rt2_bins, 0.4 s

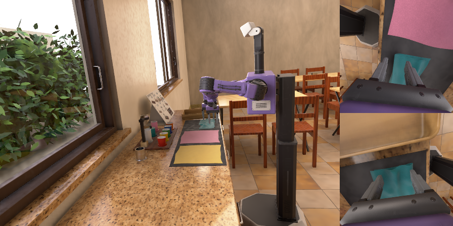R 449 -180 31, 0 0 -100, -99 -17 0, 73. L 378 11 50, 0 0 -100, 99 17 0, 46. Base. Camera 77 1702 543, 34 -91 -23, -94 -33 -10

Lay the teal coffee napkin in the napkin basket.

0 106 128 133 131 121 128 130 128 128 128 128 128 128 129 128 128 128
